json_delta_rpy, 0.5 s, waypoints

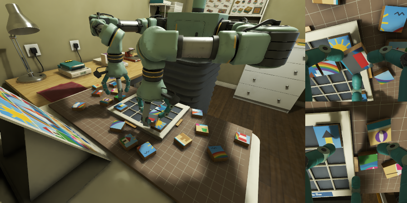R 493 -114 72, -1 -2 -100, -49 -87 2, 80, tips 0 -48 146, 42 24 147, -41 24 147. L 543 125 78, -1 0 -100, 93 35 -1, 44, tips 0 28 132, 28 -14 132, -28 -14 132. Base. Camera 845 359 377, -68 -52 -52, -63 78 4

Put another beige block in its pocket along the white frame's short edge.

{"right": {"position": {"x": 15.0, "y": -127.9, "z": -10.4}, "rotation": {"roll": 0.3, "pitch": 0.2, "yaw": -22.5}, "thumb": {"thumb_x": 0.0, "thumb_y": -0.1, "thumb_z": 0.2}, "index": {"index_x": -0.1, "index_y": 0.0, "index_z": 0.1}, "middle": {"middle_x": 0.1, "middle_y": 0.0, "middle_z": 0.1}}, "left": {"position": {"x": -94.5, "y": -157.5, "z": -9.2}, "rotation": {"roll": -0.4, "pitch": 0.2, "yaw": -13.7}, "grip": 0.21, "thumb": {"thumb_x": 0.0, "thumb_y": -4.0, "thumb_z": -1.7}, "index": {"index_x": -11.5, "index_y": 4.3, "index_z": -5.2}, "middle": {"middle_x": 11.4, "middle_y": 4.3, "middle_z": -5.2}}, "base": {"forward": 0.1, "left": -0.1, "turn_left": 0.0}}
